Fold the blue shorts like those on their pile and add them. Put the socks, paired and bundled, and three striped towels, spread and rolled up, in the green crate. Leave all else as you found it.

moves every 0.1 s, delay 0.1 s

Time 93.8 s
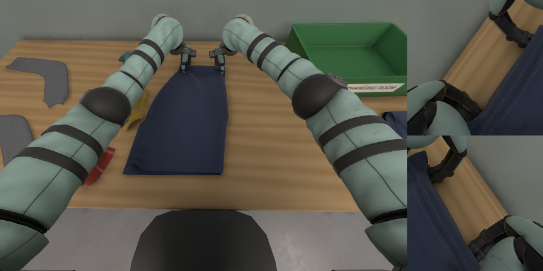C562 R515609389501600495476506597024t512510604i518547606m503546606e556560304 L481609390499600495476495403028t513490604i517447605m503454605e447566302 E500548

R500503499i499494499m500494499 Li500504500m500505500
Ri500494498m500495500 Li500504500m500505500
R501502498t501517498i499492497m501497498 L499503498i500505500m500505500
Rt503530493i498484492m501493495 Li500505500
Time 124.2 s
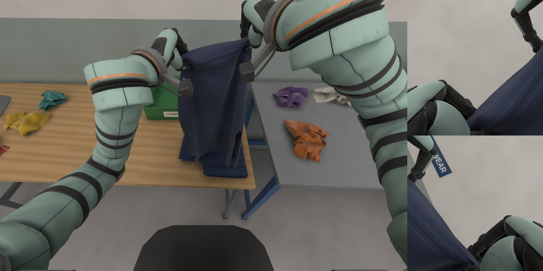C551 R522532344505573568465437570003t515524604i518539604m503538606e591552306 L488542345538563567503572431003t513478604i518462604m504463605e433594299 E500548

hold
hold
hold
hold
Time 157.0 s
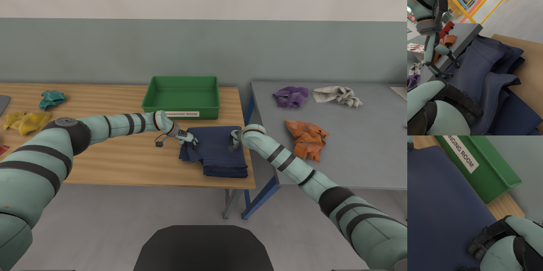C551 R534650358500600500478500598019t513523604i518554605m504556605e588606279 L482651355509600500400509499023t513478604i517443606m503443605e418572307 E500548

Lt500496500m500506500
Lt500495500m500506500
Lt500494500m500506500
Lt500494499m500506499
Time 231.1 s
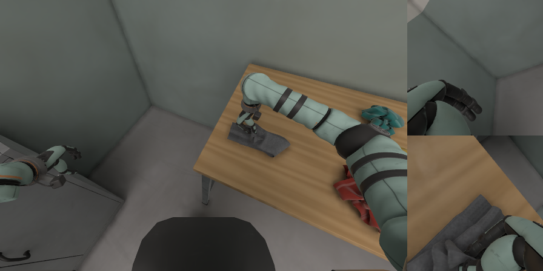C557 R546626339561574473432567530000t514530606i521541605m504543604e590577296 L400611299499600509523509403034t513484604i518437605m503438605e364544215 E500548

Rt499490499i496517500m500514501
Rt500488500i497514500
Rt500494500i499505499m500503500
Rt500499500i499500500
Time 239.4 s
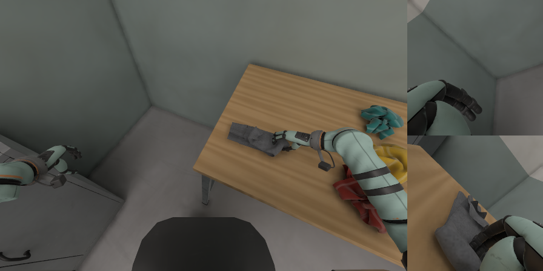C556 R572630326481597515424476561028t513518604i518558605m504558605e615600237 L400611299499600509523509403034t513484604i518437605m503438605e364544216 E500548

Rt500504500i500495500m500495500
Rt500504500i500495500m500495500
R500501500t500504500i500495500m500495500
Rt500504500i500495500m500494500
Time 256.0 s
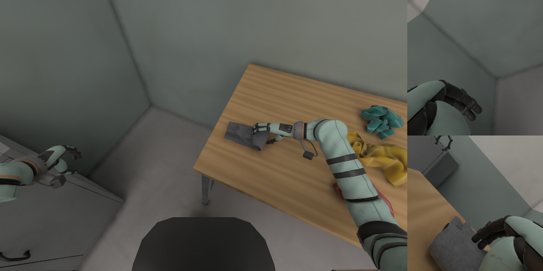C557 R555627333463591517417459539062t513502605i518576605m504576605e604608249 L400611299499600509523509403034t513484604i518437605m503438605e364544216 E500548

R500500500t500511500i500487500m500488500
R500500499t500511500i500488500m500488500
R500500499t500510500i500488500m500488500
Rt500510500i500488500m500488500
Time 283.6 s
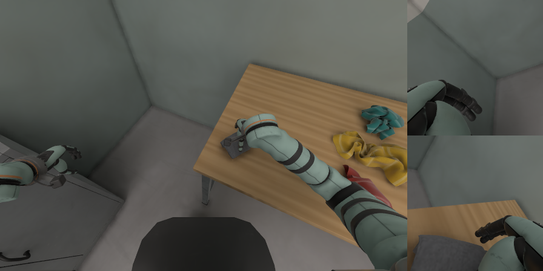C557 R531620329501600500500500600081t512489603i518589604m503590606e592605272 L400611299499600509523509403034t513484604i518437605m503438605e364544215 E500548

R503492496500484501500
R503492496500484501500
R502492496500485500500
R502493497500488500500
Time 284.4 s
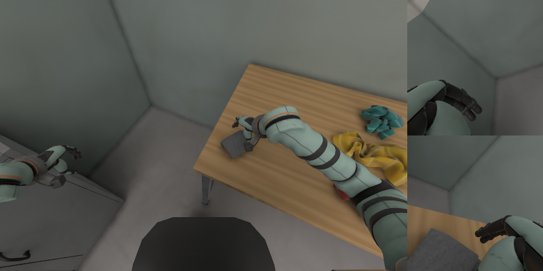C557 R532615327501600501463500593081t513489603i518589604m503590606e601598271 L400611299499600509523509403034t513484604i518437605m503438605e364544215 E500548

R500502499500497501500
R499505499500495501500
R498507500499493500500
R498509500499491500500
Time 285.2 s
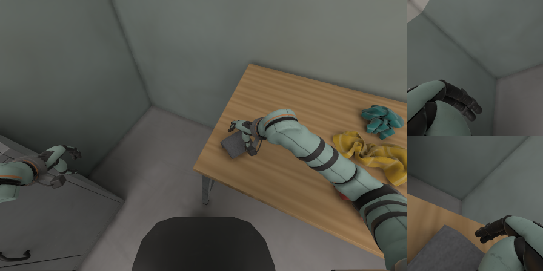C557 R531621327500600499447501585081t513489603i518589604m503590606e603599269 L400611299499600509523509403034t513484604i518437605m503438605e364544215 E500548

R500511499
R501511499
R501511499
R501510499
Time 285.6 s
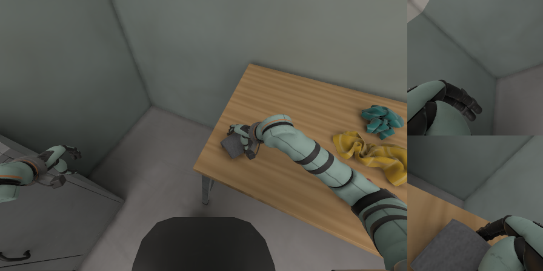C557 R531627327500600499447501585081t513489603i518589604m503590606e602601266 L400611299499600509523509403034t513484604i518437605m503438605e364544215 E500548

R501508499
R500505499
hold
hold
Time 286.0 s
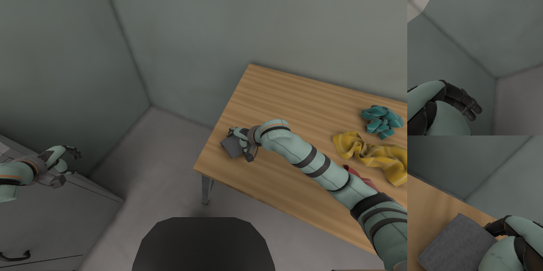C557 R531631327500600499447500585081t513489603i518589604m503590606e602603265 L400611299499600509523509403034t513484604i518437605m503438605e364544216 E500548

hold
R501499499
hold
hold
R501498499500499500500
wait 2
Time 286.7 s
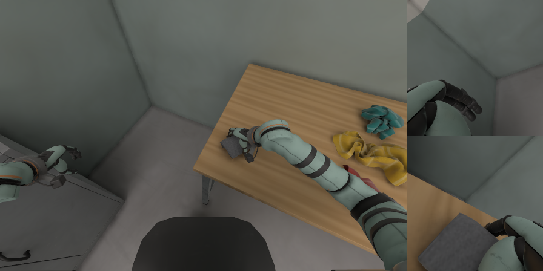C557 R531631327500600499446501584081t513489603i518589604m503590606e602602264 L400611299499600509523509403034t513484604i518437605m503438605e364544215 E500548

R500499499t500505501i500499500m500499499
Rt500511501i500494501m500493499
Rt500516501i500488501m500488500
Rt500513500i500486500m500488500
Rt500512500i500487500m500487500
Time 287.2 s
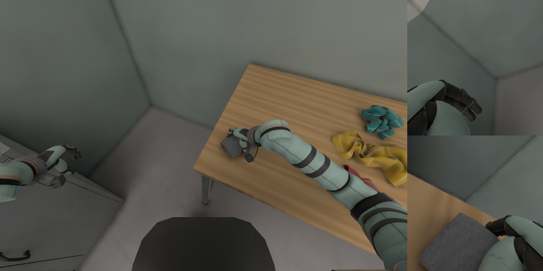C557 R531631327500600499446501584067t513502605i518581605m504581605e602602264 L400611299499600509523509403034t513484604i518437605m503438605e364544215 E500548

Rt500513500i500488500m500488500
Rt500512500i500487500m500488500
Rt500506500i500489500m500488500
Rt500504500i500495500m500495500
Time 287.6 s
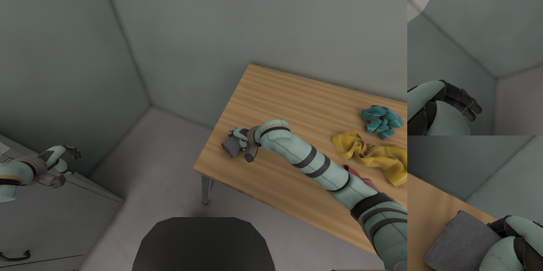C557 R531631327500600499446501584040t513514605i518566605m504567605e602602265 L400611299499600509523509403034t513484604i518437605m503438605e364544216 E500548

Rt500503500i500496500m500495500
Rt500501500i501500500m500499500
Rt500503500i500497500m500498500
Rt501508498i500494499m500496499
Rt501510498i499492499
Rt501510498m500496499
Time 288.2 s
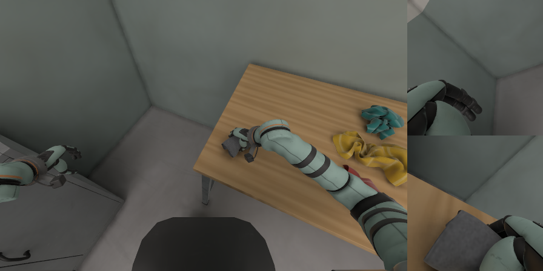C557 R531631327500600499446501584032t513516605i518561605m504561605e602602265 L400611299499600509523509403034t513484604i518437605m503438605e364544216 E500548

Rt500506499i500495499m500497499
Rt500503500i500497500m500498500
Rt500501500i500498500
Rt500500501i500499500
hold
Rt500500501
Rt500501500i500499500m500498500
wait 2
Rt500501500
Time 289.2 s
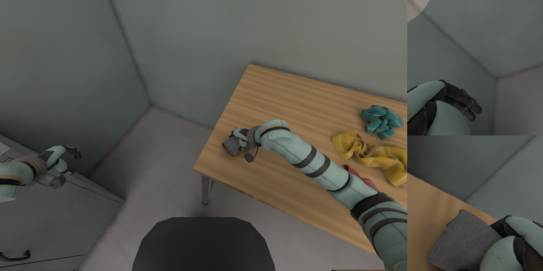C557 R531631327500600499446501584024t513520605i518556605m504557605e602602265 L400611299499600509523509403034t513484604i518437605m503438605e364544216 E500548

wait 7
R501494499m500499500 L504494501
R501488499i500499500 L507490503
R501483500i500501500m500501500 L510486505
R501479500 L512482506500501500500e501477518
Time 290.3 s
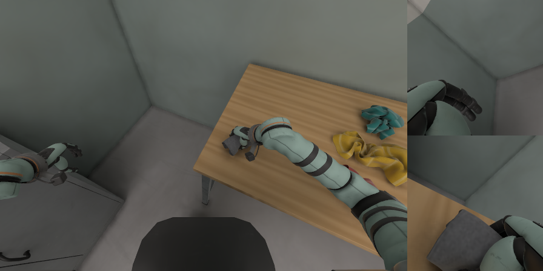C557 R531628327500600499446500584024t513520605i518556605m504556605e602602265 L402609300499600509523509403034t513484604i518437605m503438605e364543217 E500548

R502477499501499500500 L515482507499504500500e503470523
R503478498501498500500 L517483507498506500500e503477520
R504478497500498500500 L517483506498506500500e503485516
R504478497500498500500 L517484506499506500500
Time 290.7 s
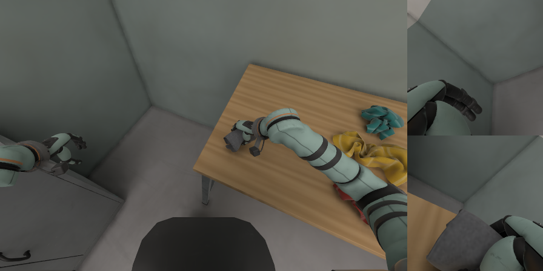C557 R531619326500600500445500583025t513520605i518558605m504558605e604598269 L408602303499600507517507402034t513484604i518437605m503438605e365534225 E500548

R505478497500497501500 L516484506499506500500
R506478497500497500500 L516484507499506500500
R506479497500496500500t500502499 L517485507499506500500
R507479497500495500500 L518485507499506500500
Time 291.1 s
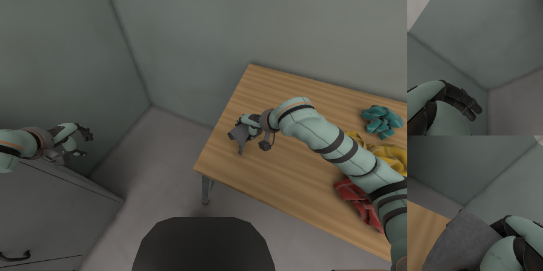C557 R534609325500600501441500581025t513520605i518558605m504558605e607592271 L416595307499600505508505400034t513484604i518437605m503438605e366530231 E500548

R509480496500494500500 L518485508499506500500
R510479497500494500500 L517486508499506500500
R511480497500494500500 L517486507499506500500
R512480496500494500500e509488498 L518486507499506500500
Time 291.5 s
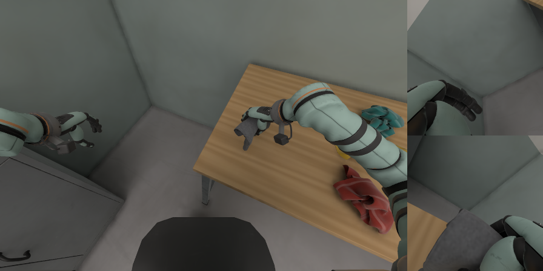C557 R537601324500600501434499575024t513521604i518558605m504558605e612585272 L423590310499600503498503400034t513484604i518437605m503438605e368525238 E500548

R513480496499494500500 L518486508499506499500
R514481497499494500500 L518487508499506499500
R514481497500494500500 L518488509499506500500
R514482496500494500500t500500501 L517489508499506500500
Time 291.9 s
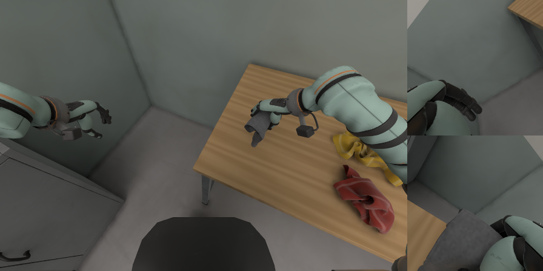C557 R542594323500600500428500570024t513521604i518558605m504558605e616578271 L430585314500600501490501400034t513484604i518437605m503438605e371520245 E500548

R512486497500495500500 L513491506500504500500
R508490497500497500500 L509493503500503500500
R504494498 L505496501
hold
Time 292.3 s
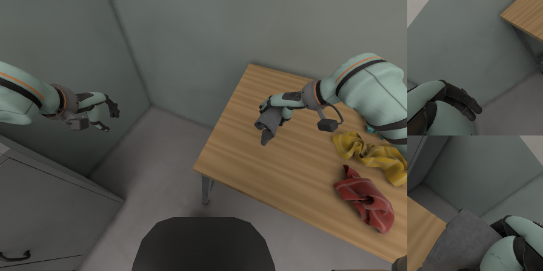C557 R547588322500600500423500564025t513521605i518558605m504558605e620574269 L436581317500600500483500401034t513484604i518437605m503438605e375516250 E500548

hold
Rt500501499
hold
Ri501499500 L500498499
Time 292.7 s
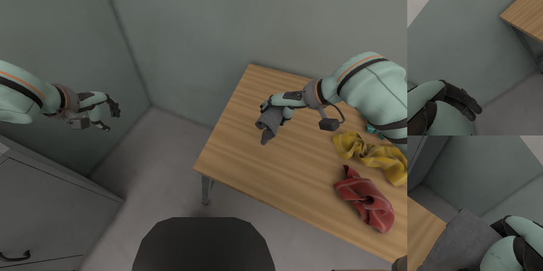C557 R548588322500600500423500564025t513521605i518558605m504558605e620573269 L436581317500600500483500401034t513484604i518437605m503438605e375516250 E500548

hold
Ri500499501
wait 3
Ri500499499 B499498500
B498496500
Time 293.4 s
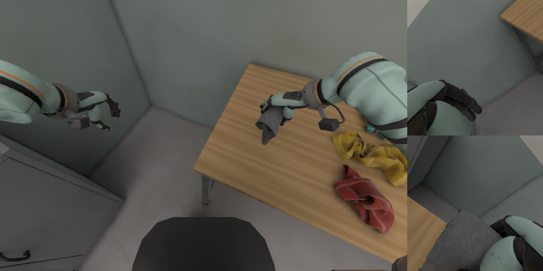C557 R548588322500600500423500564025t513521604i518558606m504558605e620573269 L436581317500600500483500401034t513484604i518437605m503438605e375516250 E500548

Rt499501500i500499499 L501498498 B498495500
B498494500
B497493500
Rt500502500 B497492500
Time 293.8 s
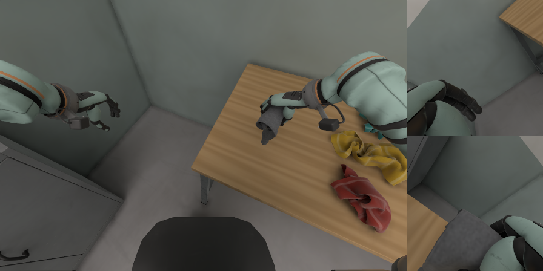C557 R548588322500600500423500564024t512521604i518557605m504558605e620573269 L436581317500600500483500401034t513484604i518437605m503438605e375516250 E500548

B496492500
B496491500
B496491500
B496491500
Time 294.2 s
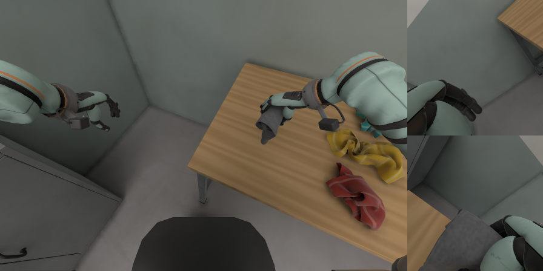C557 R548588322500600500423500564023t512522604i518557605m504558605e620573269 L436581317500600500483500401034t513484604i518437605m503438605e375516250 E500548

R500499499t501500500i500500499 B496491500
Ri500501500 B497491500
B497492500
B497494500
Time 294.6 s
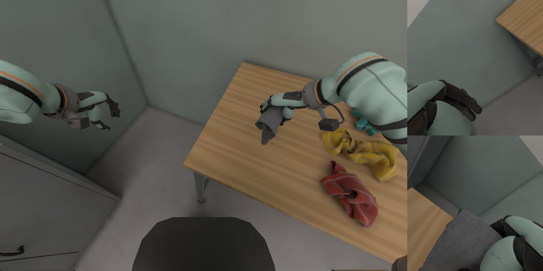C557 R548588322500600500423500564024t513522604i518557605m504558605e620573269 L436581317500600500483500401034t513484604i518437605m503438605e376516250 E500548

Ri500499500 B498495500
B498496500
hold
B500499500
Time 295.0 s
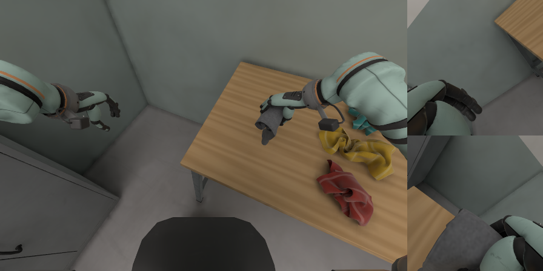C557 R547588322500600500423500564024t513521604i518558605m504558605e620573269 L436581317500600500483500401034t513484604i518437605m503438605e375516250 E500548

B500499500
Ri499499500 B499498500
B499497500
Rt499500500 B498495501
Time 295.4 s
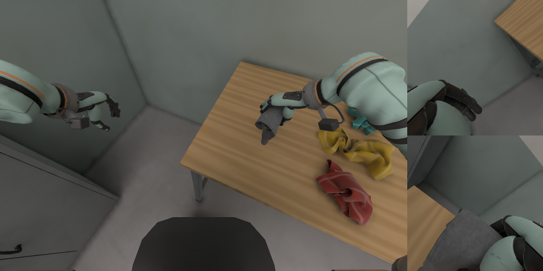C557 R548588322500600500423500564024t513521604i518558605m504558605e620573268 L436581317500600500483500401034t513484604i518437605m503438605e376516250 E500548

Ri500499500 B497494501
B497493500
B497492500
B496491500
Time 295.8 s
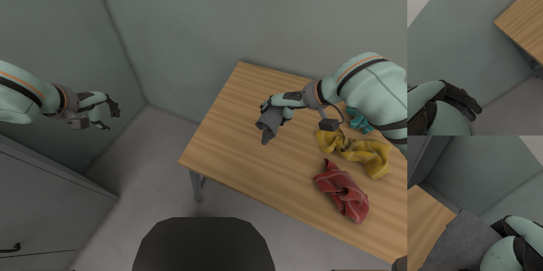C557 R548588322500600500423500564025t512521605i517558605m504558605e620573269 L436581317500600500483500401034t513484604i518437605m503438605e375516250 E500548

Ri501499500 B496491500
B496491500
Rt500501500 B496491500
B496491500
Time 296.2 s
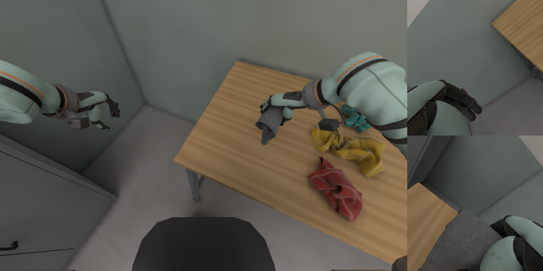C557 R547588322500600500423500564024t512521605i518558605m504558605e620573268 L436581317500600500483500401034t513484604i518437605m503438605e376516250 E500548

B497491500
B497492500
B497493500
Rt501501500 B497494500
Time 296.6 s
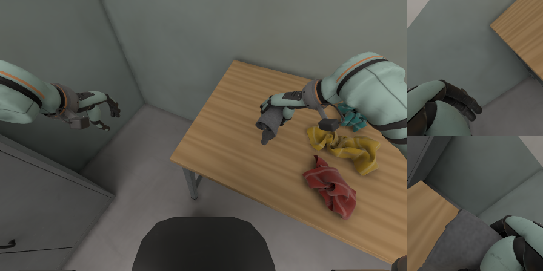C557 R547588322500600500423500564024t512521605i518557606m504558605e620573269 L436581317500600500483500401034t513484604i518437605m503438605e375516250 E500548

Ri499499499 B498496500
B499497500
hold
B500499500
